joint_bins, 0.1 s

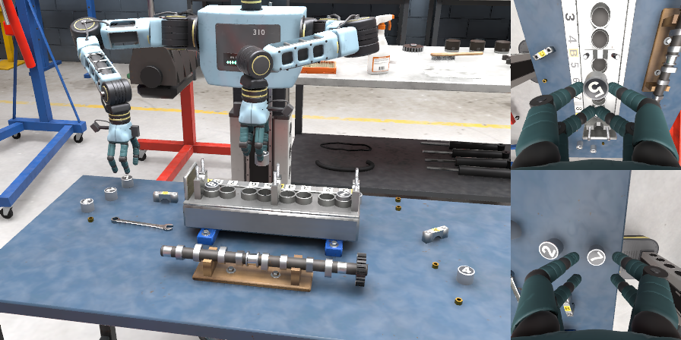R joints 100 84 -124 126 77 -70 -135, 352 -327 871, 0 0 -100, -100 1 0, 44, tips 19 -30 131, 19 30 131, -19 30 131, -19 -30 131. L joints 102 25 -103 81 -77 84 54, 527 93 1010, -1 -1 -100, 100 0 -1, 29, tips 19 23 130, 19 -23 131, -19 -7 126, -19 7 126. Torso joints 717. Base. Camera 1732 321 1516, -90 -17 -41, -18 98 -1

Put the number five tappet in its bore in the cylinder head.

128 128 128 128 128 128 128 101 128 128 128 128 128 128 128 128 128 128 128 128 126 128 127 127 127 126 127 33 128 128 128 128 128 128 128 128 128 128 128 128 128 128 128 128
